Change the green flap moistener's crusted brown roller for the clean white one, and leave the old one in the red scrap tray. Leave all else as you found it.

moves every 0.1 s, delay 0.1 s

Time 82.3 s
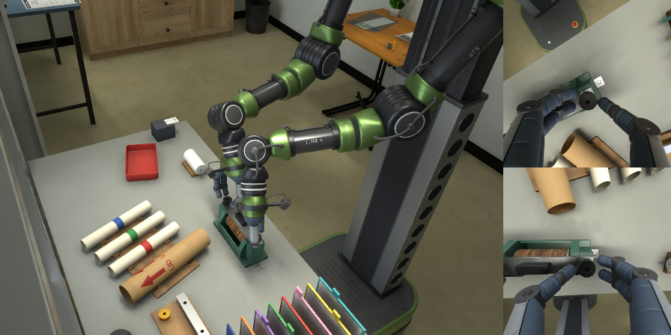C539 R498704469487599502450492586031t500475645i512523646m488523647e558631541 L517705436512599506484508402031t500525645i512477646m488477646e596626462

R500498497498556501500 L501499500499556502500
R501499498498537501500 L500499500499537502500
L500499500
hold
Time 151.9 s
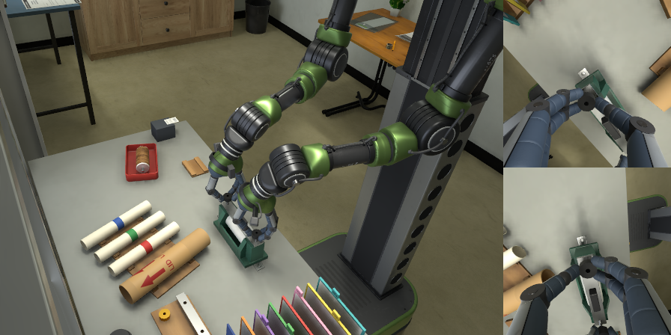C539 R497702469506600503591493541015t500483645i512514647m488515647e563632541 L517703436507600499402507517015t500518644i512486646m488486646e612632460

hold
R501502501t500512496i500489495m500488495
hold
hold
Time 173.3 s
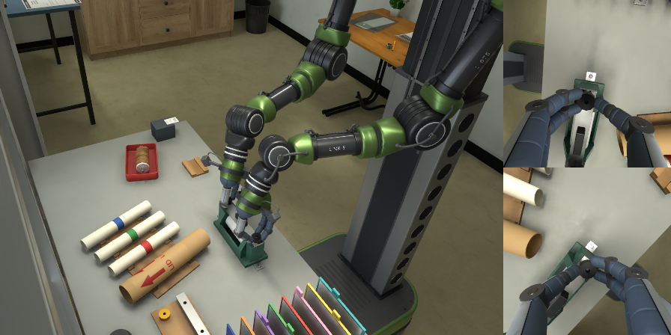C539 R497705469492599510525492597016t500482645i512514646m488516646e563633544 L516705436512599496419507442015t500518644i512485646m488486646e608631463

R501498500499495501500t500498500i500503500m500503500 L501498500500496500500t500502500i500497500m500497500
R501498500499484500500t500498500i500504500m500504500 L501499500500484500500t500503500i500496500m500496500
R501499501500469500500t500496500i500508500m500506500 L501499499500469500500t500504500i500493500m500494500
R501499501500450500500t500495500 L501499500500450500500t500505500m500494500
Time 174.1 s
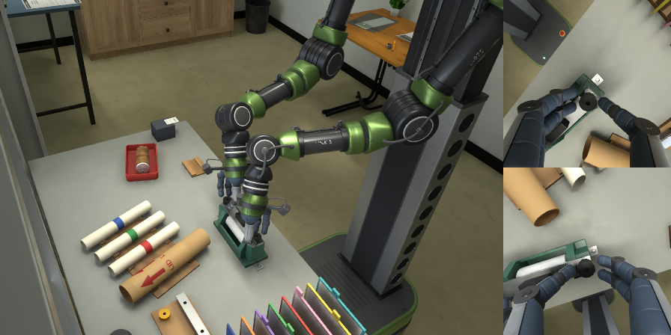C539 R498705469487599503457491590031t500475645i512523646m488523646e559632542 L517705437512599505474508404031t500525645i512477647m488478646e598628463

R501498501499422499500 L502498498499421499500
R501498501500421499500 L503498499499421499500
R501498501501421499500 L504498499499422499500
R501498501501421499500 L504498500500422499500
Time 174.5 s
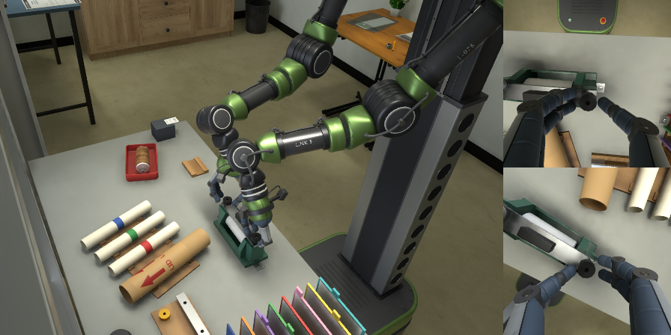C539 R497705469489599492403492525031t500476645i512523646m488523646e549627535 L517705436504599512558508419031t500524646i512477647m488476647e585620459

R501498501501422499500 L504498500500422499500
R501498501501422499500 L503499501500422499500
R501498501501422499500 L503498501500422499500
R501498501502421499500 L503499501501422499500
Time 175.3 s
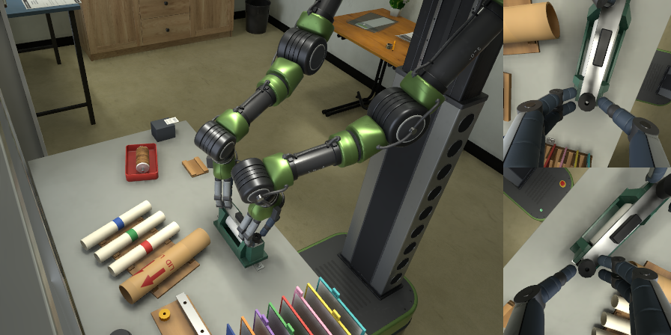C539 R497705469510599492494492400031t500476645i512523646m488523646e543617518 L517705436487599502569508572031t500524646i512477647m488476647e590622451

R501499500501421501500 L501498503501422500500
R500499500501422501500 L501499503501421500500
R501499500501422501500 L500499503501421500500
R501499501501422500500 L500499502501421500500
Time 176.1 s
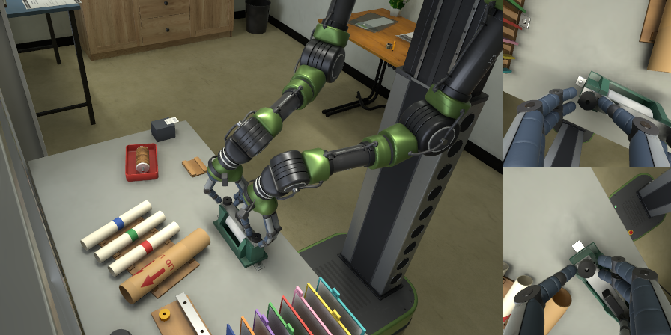C539 R497705469507599512599492511031t500476645i512523646m488523646e560629533 L517705437501599488417508555031t500524646i512477647m488476647e612632460

L499499501
hold
hold
hold
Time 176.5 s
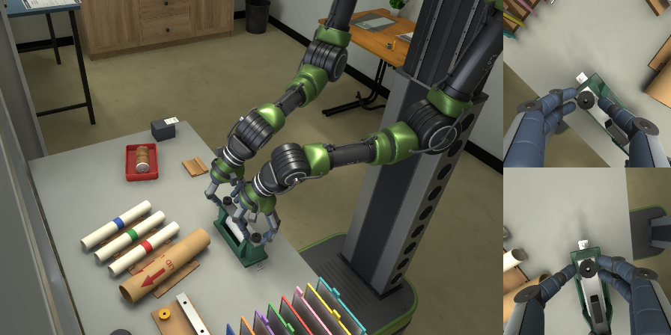C539 R497705469501599513590494542031t500476645i512523646m488523646e562631538 L516705437504599489404506526031t500524646i512477647m488477647e614633462

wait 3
R502499501
hold
hold
R501500501
hold
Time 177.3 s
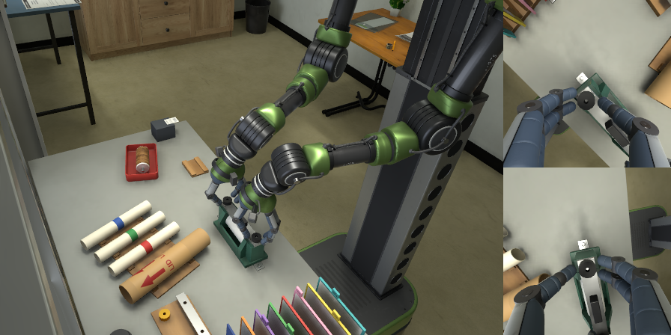C539 R497705469501599512590494542031t500476645i512523646m488523646e562631538 L517705437504599489404507526031t500524646i512477647m488477647e614633462

hold
R501499501500499500500t500504500i500495500m500495500 L501499500500499500500t500494500i500505500m500506500
R500499501500498500500 L501498500500498499500
Lt500494500i500505500m500506500
R500499500500498500500t500504500i500495500m500495500 L501499500500498500500i500505500m500506500
R501499500500498500500t500504500i500495500m500495500 L501499500500498500500t500500499i500505500m500506500
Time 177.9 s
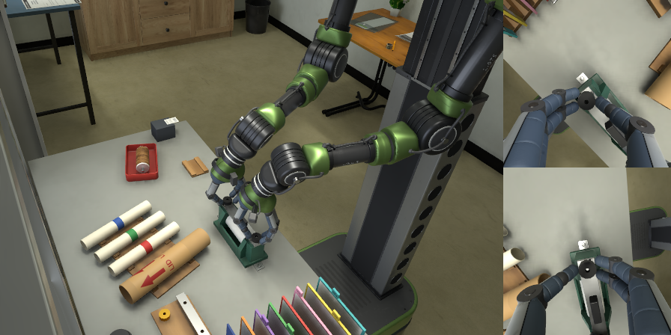C539 R497705469501599512590494544023t500479645i512519646m488519646e562632538 L517704437504599489403507525022t500520646i512481647m488482647e614633462

R501499500500500500500m500495500 L501499500500500500500i500505500m500501500
R501499501500513500500t500499500i500495500m500501500 L501499501500513500500t500497499i500501500m500502499
R500499501500529500500t500501500i500499500m500498499 L501500501500530500500t500488497i500505498m500507497
R500499501500550500500t500509497i500495498m500493497 L502500501500550500500t500481493i500511495m500513495
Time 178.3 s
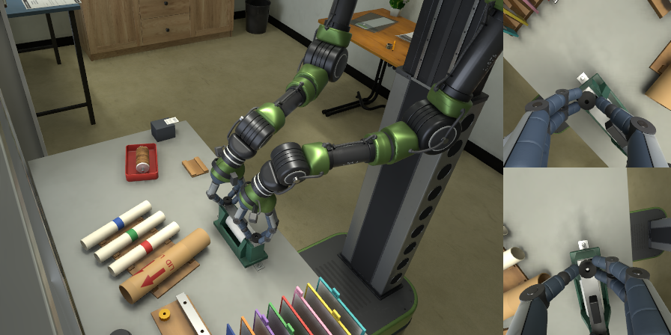C539 R497704469501599512590493542019t500481646i512515647m488517647e562631538 L517704437505599489404507526020t500520646i512484647m488484647e613633461

R500499501500565500500t500517493i500491496m500487495 L502500500500565500500
R500499501500574500500m500488496 L503499500501574501500t500482492i500512495m500513495
R500499502500578501500t500516494i500490496m500488496 L503499500501578501500t500480491i500513494m500515494
R500498502501579501500t500517493i500489495m500486495 L502499500501580501500t500479491i500515494m500516494
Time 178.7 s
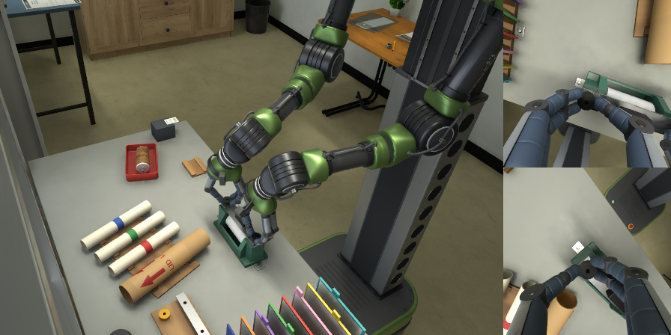C539 R497705469510599509598492481015t500483644i512513646m488516646e557628530 L517705437498599487438508578016t500518645i512485646m488485647e610632458

R501498502501580501500t500518492i500487495m500485494 L502499499501580500500m500517493
R501498502501580500500t500519492m500484494 L501498499501580500500
R501498502501580500500 L501498499501580499500
R501498502501579500500 L501498499501580499500
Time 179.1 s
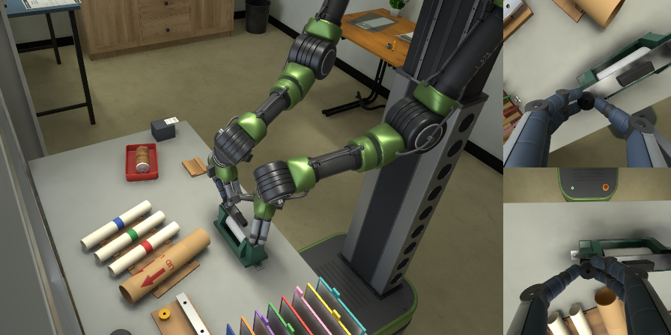C539 R497705469512599498547493412014t500483644i512513646m488516646e548620520 L517705437488599494521508597015t500517645i512485646m488485646e599626453

R501498502500579500500 L501498499501580499500
R502498502500580500500 L500498499500580499500
R502498501499580499500 L500498500500580499500
R502498501499580499500 L500498500499580499500
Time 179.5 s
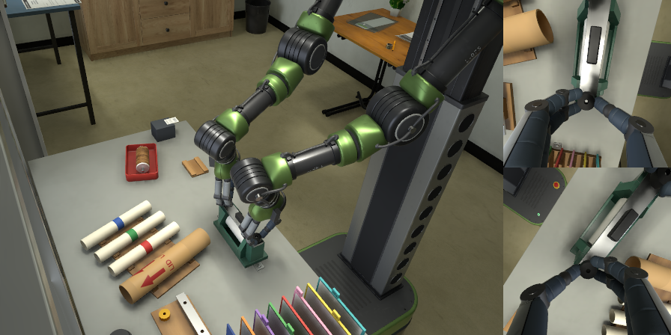C539 R498705469505599490461493408014t500483644i512513646m488516646e542617519 L517705436488599507589508545015t500517645i512485646m488485646e586619451

R502498501499580499500 L499498500499580499500
R502498501499580500500 L499498500499580500500
R501498501499580500500 L499498501499580500500
R501498501498580500500 L499498501499581500500
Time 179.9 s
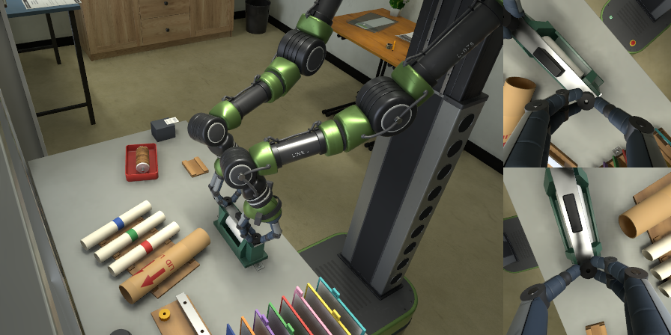C539 R498705469495599489404492472014t500483644i512513646m488515646e544622528 L517705436497599514591508459015t500517645i512485646m488485646e581616455

R501498501498581500500 L499498502498581500500
R501498501498581500500 L500498502499581501500
R501498501498581500500 L500498503499580501500
R501498501498581501500 L500498503499580501500
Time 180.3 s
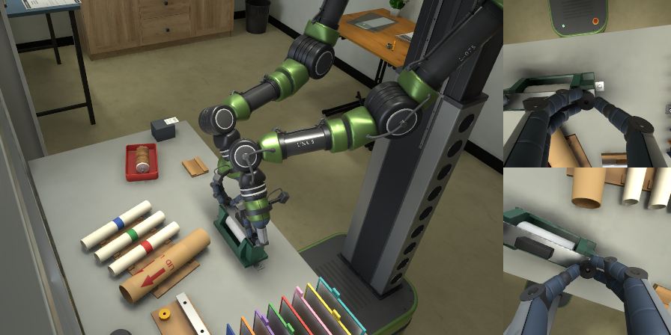C539 R497705469488599498418491557014t500483645i512513646m488515646e553629538 L517705436509599511525509404015t500517645i512485646m488485646e590623460

R501498501498579502500 L501498503498579502500
R501498500498570502500 L501498503499571502500
R501498500497558502500 L501498502499558502500
R501498500497538502500 L501498502499538502500
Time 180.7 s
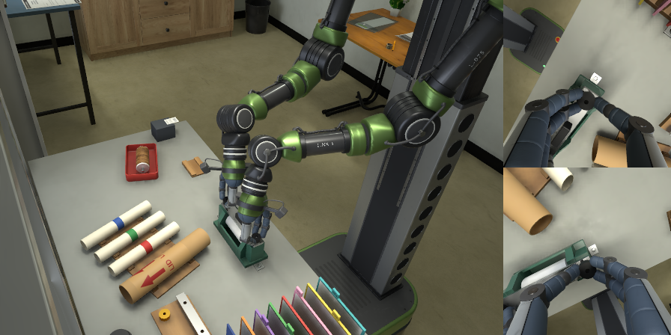C539 R497705469490599508492491599014t500482645i512512646m488515646e561632543 L517705436514599501442509419015t500517645i512485646m488486646e603630463

hold
L501498501
R502498501500502501500
hold
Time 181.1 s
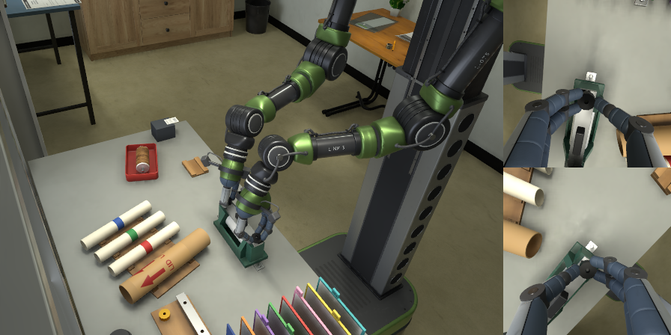C539 R497705469492599509524493597014t500483645i512513646m488515646e563633544 L516705436512599496419508442015t500517645i512485646m488486646e608631463

Lt500482493i500513495m500514495
Lt500486495i500510496m500511496
hold
hold
L501497501
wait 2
Rt500515494i500490496m500489496 Lt500489496i500508497m500509497
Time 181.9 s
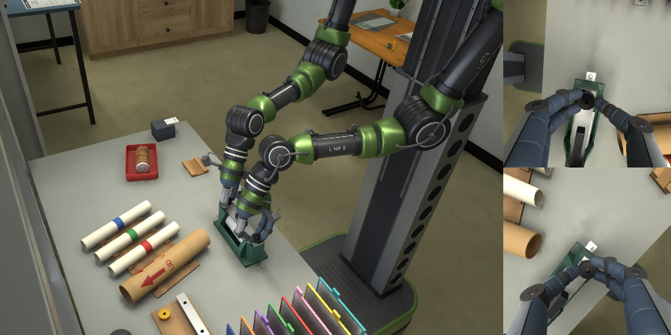C539 R497705469492599510525492597014t500483645i512513646m488515646e563633544 L516705436512599496419507442016t500518645i512485646m488485647e608632463

R502498501500499500500t500505498i500497499m500496499 L501497500500499500500t500496499i500503499m500503499
R502498501500498500500t500499500i500501500m500501500 Lt500501500i500499500m500499500
R502498500499495500500t500498500i500502500m500502500 L501498500500496500500t500502500i500498500m500498500
R502498500499483501500t500497500i500503500m500503500 L502498500500484500500t500503500i500497500m500497500
R502498501499468501500t500497500i500504500m500504500 L502499500500468500500t500504500i500496500m500497500
R502499501500450500500t500495500i500509500m500506500 L502499500500450499500t500505500i500494500m500494500
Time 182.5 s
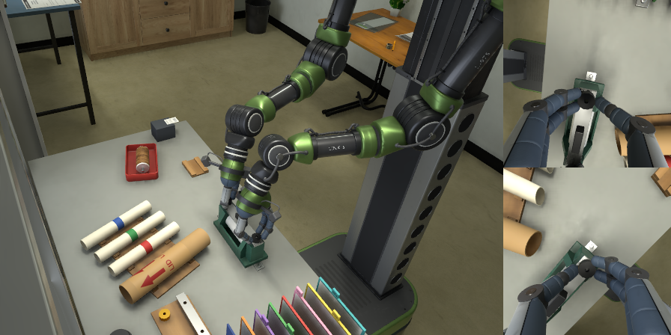C539 R497705469491599509519492598019t500479645i512515646m488517646e563633544 L517704436512599497422507438021t500520645i512483647m488482647e608631463

R501499501500436500500t500494500 L500499499500436499500
R500499501500427500500i500506500m500504500 L500499499499427499500t500502500
R500499500499423499500t500500501i500502500 L500499498499423500500
R500499500499421499500t500502500 L502499498498421500500
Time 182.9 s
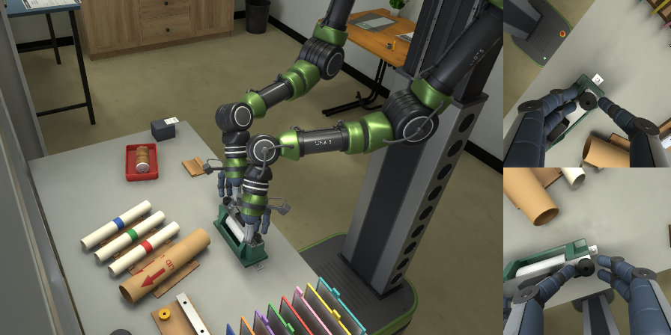C539 R498705470487599504458491590032t500473645i512523646m488522646e559632542 L517704436512599506474509404031t500525646i512477647m488477647e598627462

R501499501500421499500 L503498498499421499500
R502499502500421499500 L503498499499421499500
R502498501500421499500t500501500 L503498499500422499500
R501498501501422498500 L503499500500422499500
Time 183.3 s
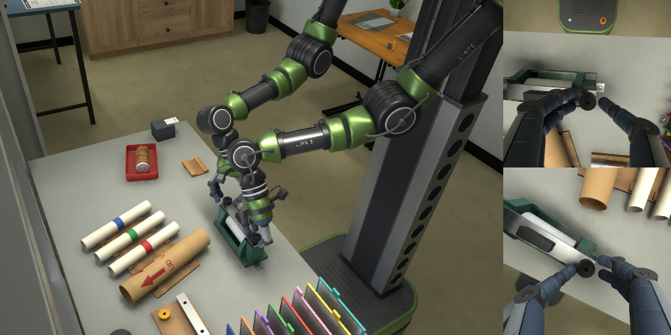C539 R497705470489599492403491524031t500475645i512523646m488523647e549627535 L517705436504599513558508419031t500525646i512477647m488476647e586620459

R501498501501422498500 L504498500500422499500
R501498501501422499500 L504498501500422498500
R501497500501421499500 L503498501500422499500
R501498500501421499500t500499500 L503499501501422499500
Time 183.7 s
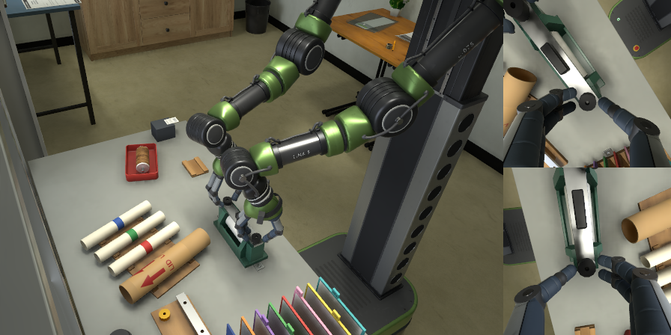C539 R497705470500599487420492441030t500476645i512523646m488523647e541619524 L517705437493599511599508493031t500525646i512477647m488476647e582617453

R501498500501421500500 L503499501501421499500
R501498501501421500500 L503499502501421499500
R501498501501422500500 L502499502501421499500
R501498500501422500500 L502499503501422500500
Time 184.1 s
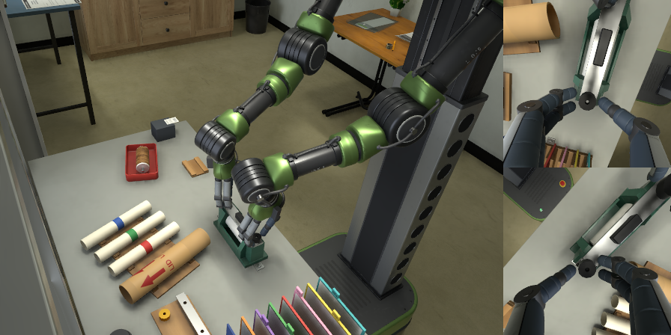C539 R497705469510599491495492400031t500475645i512523646m488523647e543617519 L517705436488599502569507572031t500525646i512477647m488476647e590622451

R501499500501422501500 L501499503501422500500
R500499500501421501500 L501498503500421500500
R501499500501421501500 L500498503500421500500
R501499500501421501500 L500499503500421501500
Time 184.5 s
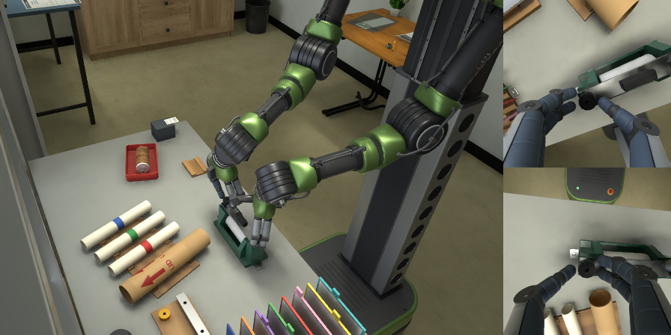C539 R497705469513599503573492432031t500475645i512523646m488523647e552623523 L517705436491599491488508599031t500525646i512477647m488476647e603629455

R502499501500423501500 L499499502500423501500
R501499501500432501500 L499499502500432501500
R500499501499444501500 L498499502500444502500
R500499500499463501500 L499499502500463502500
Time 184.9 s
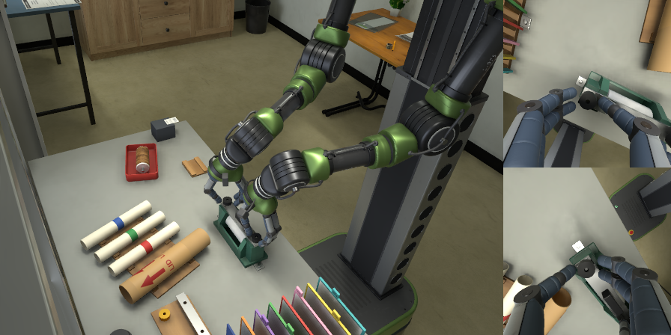C539 R497705469506599512599492511031t500475645i512523646m488523647e560630534 L517704437502599488417508555031t500525646i512477647m488476647e612632460

L499499501
hold
hold
R501500501
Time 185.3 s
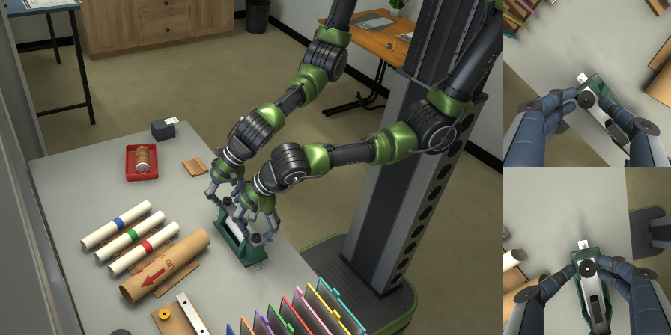C539 R497704469501599513590493542031t500475645i512523646m488523647e562631538 L516704437504599489404507526031t500525646i512477647m488476647e614633461

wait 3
L501500501
hold
hold
L501500500
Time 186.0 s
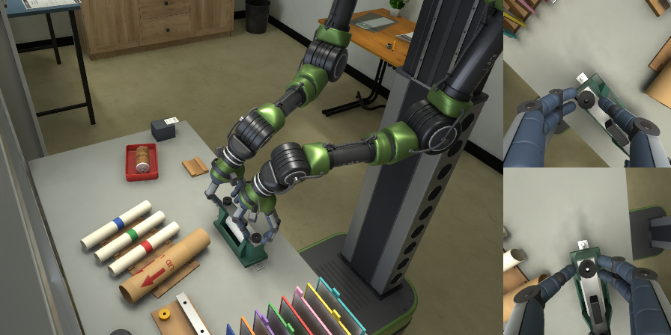C539 R497705469501599512590493542031t500475645i512523646m488523647e562631538 L517705437504599488404507526031t500525646i512477647m488476647e614633462

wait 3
R501499500500499500500t500504500i500495500m500495500 L501499501500499500500t500495500i500505500m500506500
R501498500500498500500 L501499500500498500500
Rt500504500 Lt500495500i500505500m500506500
R501499501500498500500t500504500i500495500m500495500 L501499500500498500500t500495500i500505500m500506499
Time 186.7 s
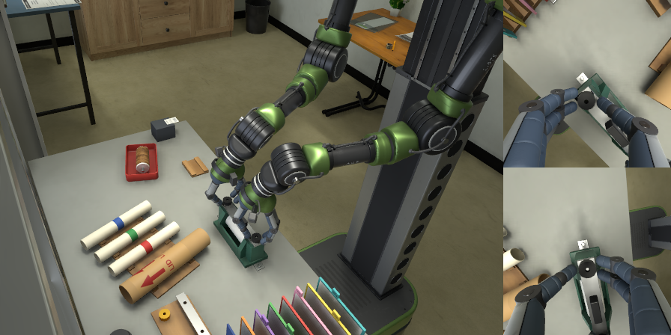C539 R497705469501599512590493543026t500477645i512521646m488520647e562631538 L517705437504599489404507525025t500522646i512480647m488480647e614633462

R501499501500498500500t500504500i500495500m500495500 L500499501500498500500t500495500i500505500m500506500
R500499501500500500500t500504500m500495500 L500499501500500500500t500500499i500505500m500503500
R500499501500513500500t500499500i500495500m500495500 L501499501500513500500t500498499i500501499m500502499
R500500501500530500500t500504499i500497499m500497499 L502500501500529500500t500491496i500507497m500508496
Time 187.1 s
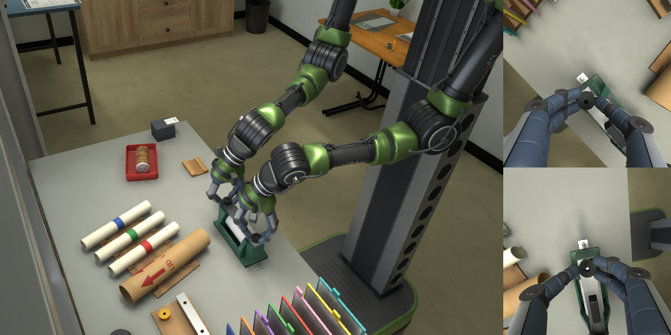C539 R497704469501599512589493545018t500481645i512516647m488516647e562632538 L517705437504599489403507523019t500519646i512483647m488483648e614633462

R500500501500550500500t500512495i500491496m500491496 L502500501500550500500t500482493i500512495m500513494
R499500501500565500500t500520491i500487494m500486494 L502500501500565500500t500477490i500516493m500516493
R499499502500574501500t500521490i500486494m500485493 L502499500501574501500m500515494
R500499502501578501500 L502499500501578501500i500515494
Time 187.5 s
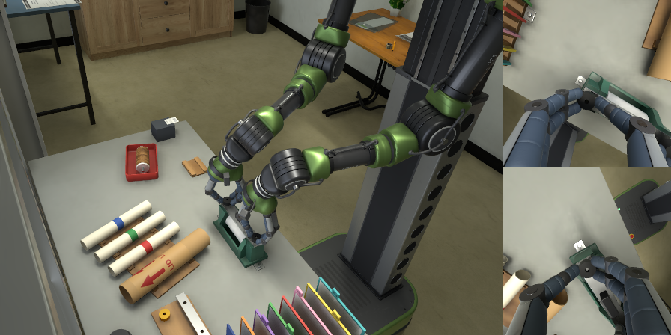C539 R497705469508599510600492502015t500482645i512514646m488514646e559629533 L517705437500599487423508563016t500518645i512485646m488485646e612632460

R500498502501579501500t500519492m500485494 L502498500501580501500
R501498502501579501500 L502498499501580500500
R501498503501579501500 L501498499501580500500
R501498503501579500500 L501498499501580499500
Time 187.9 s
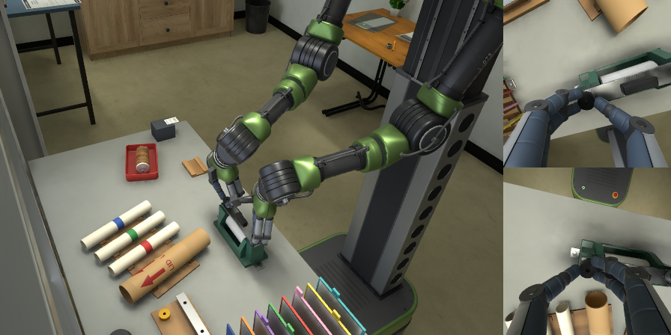C539 R497705469513599501565492424014t500483644i512514646m488514646e550622522 L517705437489599492499508600016t500518645i512485646m488485646e602628454

R502498502500580500500 L501498499501580499500
R502498502500580500500 L501498499500580499500
R502498502500580500500 L500498499500580499500
R502498502500579499500 L500498500499580499500
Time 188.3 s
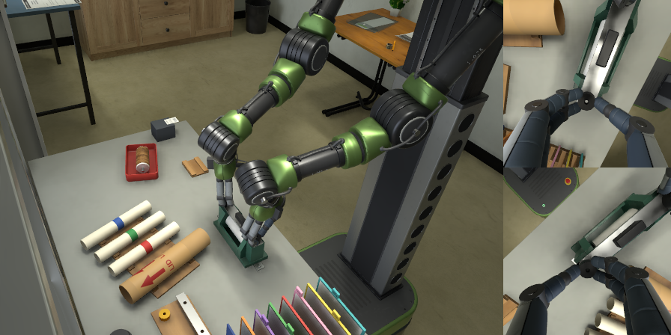C539 R497705469507599490471492405014t500483644i512514646m488514646e542617520 L517705436488599506584507554016t500518645i512485646m488485646e586619451

R502498501500579499500 L500498500499580499500
R502498501500579499500 L500498500499580500500
R502498500500580500500 L499498500499580500500
R502498500499580500500 L499498500499580500500
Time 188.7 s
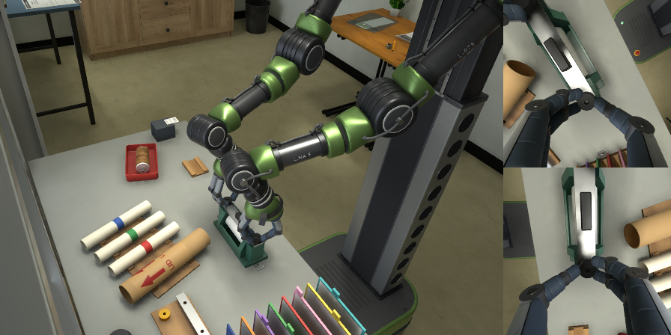C539 R498705469498599488412492452014t500483644i512514646m488514646e542620525 L517705436495599513598508480016t500518645i512486646m488485646e581616453

R502498500499580500500 L499498501499580500500
R502498500498580500500 L499499501499581501500
R501498500499580500500 L500499502499581501500
R501498500499580501500 L500498502498581501500
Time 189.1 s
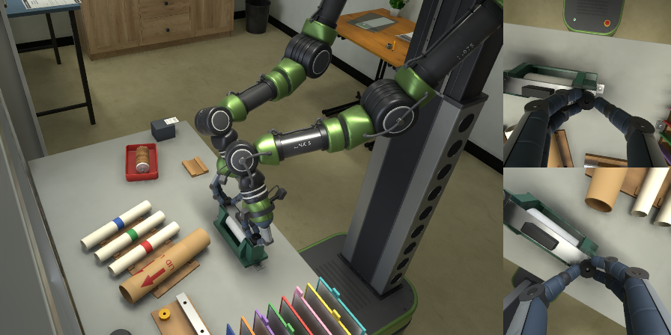C539 R498705469489599494408492538014t500483644i512514646m488514646e550627536 L517705436506599513546509412016t500518645i512484646m488486646e586621459

R501498500499580501500 L501498503498581502500
R500498500499578502500 L501498503499579502500
R500498500498570502500 L501498502499570502500i500517493m500513495
R500498500498558502500 L501498501499558502500
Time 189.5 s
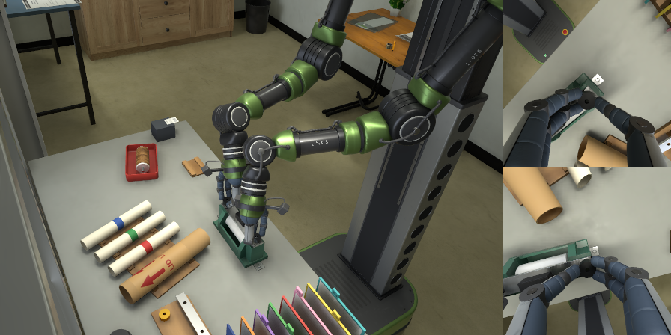C539 R497705469489599506472491596014t500482644i512514646m488514646e560632543 L516705436514599504460509409015t500518645i512484646m488488645e600628463

R501498500498538502500 L501498501499538502500
L501498500499521502500
hold
Li500518492m500510496
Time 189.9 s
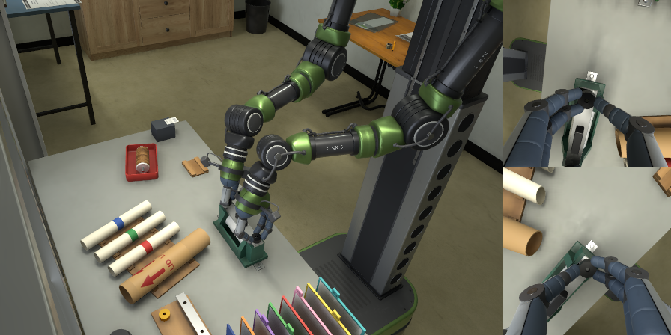C539 R497705469492599509523493597014t500482644i512514646m488514646e563633544 L516705437513599496420508440014t500517644i512484646m488489645e607631463

hold
hold
Rt500510497i500493498m500492497 Lt500490496i500510496m500505498
R501498501501499501500t500499500i500499500m500499500 L502498500500499500500t500501500i500501500m500501500
R501498501501498501500t500499500i500501500m500501500 Lt500502500i500499500m500498500
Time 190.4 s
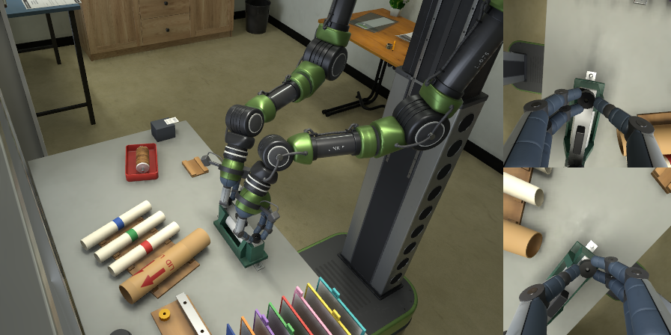C539 R497705469492599509524493597015t500482645i512514646m488515646e563633544 L516705437512599496419508442015t500517645i512483647m488489645e608631463

R501497501t500498500i500503500m500503500 L502497499500498500500t500502500i500498500m500497500
R501492500t500497500i500504500m500504500 L502492499t500503500i500496500m500496500
R501485500t500492500i500511500m500510500 L501485499t500507500i500492500m500488500
R502476501t500483500i500520500m500518500 L502476500t500517500i500484500m500477500
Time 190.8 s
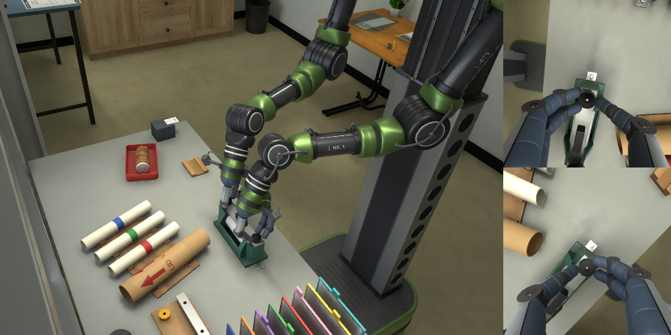C539 R497703469492599509523493597022t500478645i512518646m488518647e563633544 L517704436513599496420508440022t500521645i512480647m488485646e608631463

R503469504t500483500i500519500m500519500 L505469500t500517501i500483500m500476501
R508466512t500489500 L514466501m500484501
R515466521 L525465501m500494500
R523467532 L539467502t500502500m500499500
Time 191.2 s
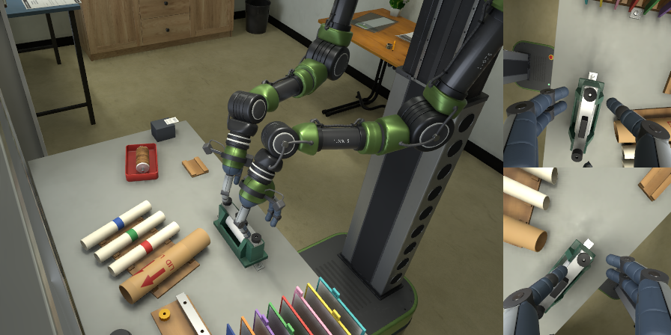C539 R499694470491599509523493597057t500462645i512536647m488536647e565634546 L519694436512599496420508440058t500538646i512464647m488462647e610632464

R528468540t500499500 L548468502
R529471541 L550471502
R526475537 L546474501
R521481529 L536480501
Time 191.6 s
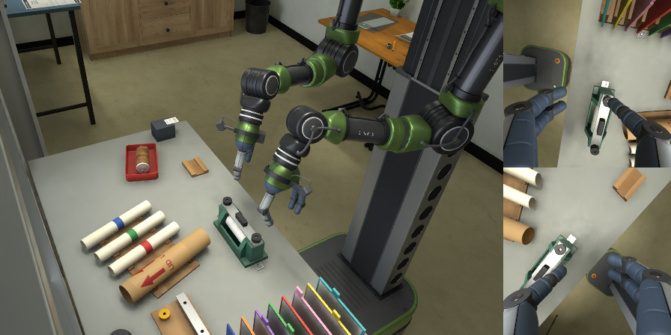C539 R506684483491599509523493597059t500461645i512538646m488538647e574636556 L533684438512599496420507440060t500539646i512463647m488462647e624635466

R515486521 L526486501
R509492512 L515492500
hold
hold
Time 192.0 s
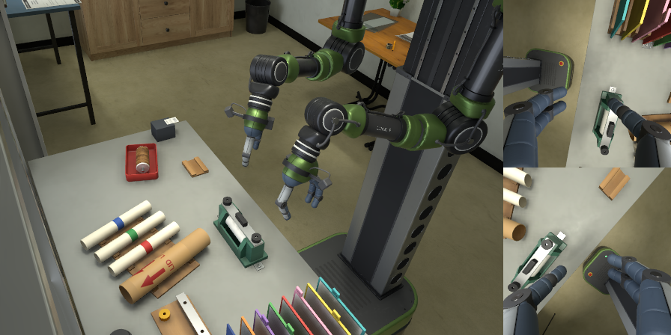C539 R511680490491599509523493597059t500461645i512538646m488538647e580636562 L541680438512599496420508440060t500539646i512463647m488462647e633636467

R501499501
hold
hold
L501499501
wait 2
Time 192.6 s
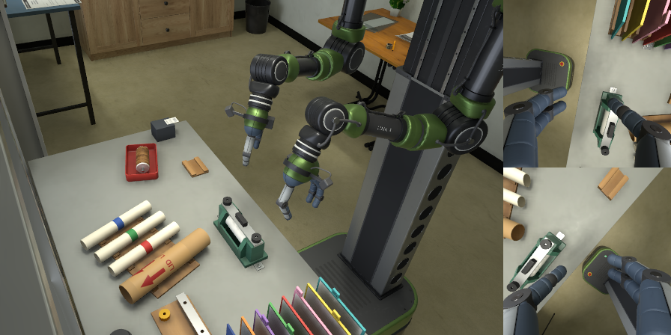C539 R511679490491599510523493597059t500461645i512538646m488538647e580636562 L542680438512599496420508440060t500539646i512463647m488462647e633636467

R500499499
hold
R501499500
hold
hold
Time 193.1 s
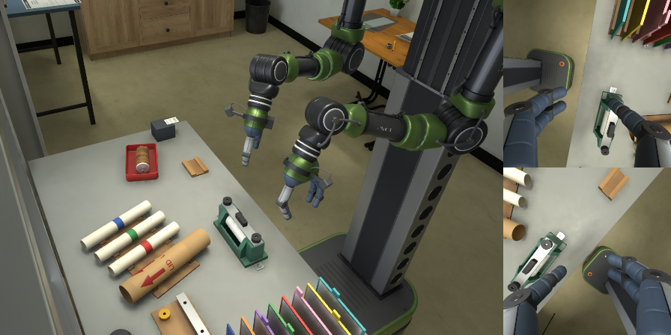C539 R511679490491599510523493597059t500461645i512538646m488538647e580636562 L542680438512599496420508440060t500539646i512463647m488462647e633636467

hold
hold
hold
hold
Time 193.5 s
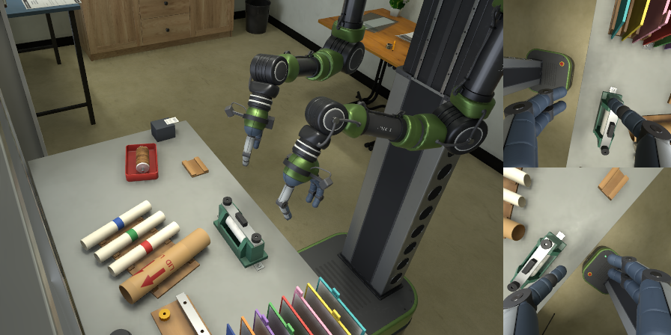C539 R511679490491599510523493597059t500461645i512538646m488538647e580636562 L542680438512599496420508440060t500539646i512463647m488462647e633636467

hold
hold
hold
hold
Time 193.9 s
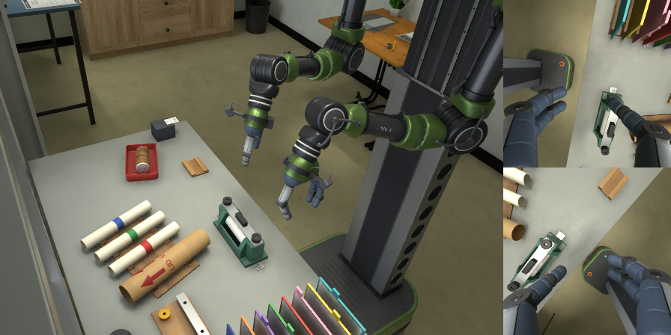C539 R511679490491599510523493597059t500461645i512538646m488538647e580636562 L542680438512599496420508440060t500539646i512463647m488462647e633636467

done
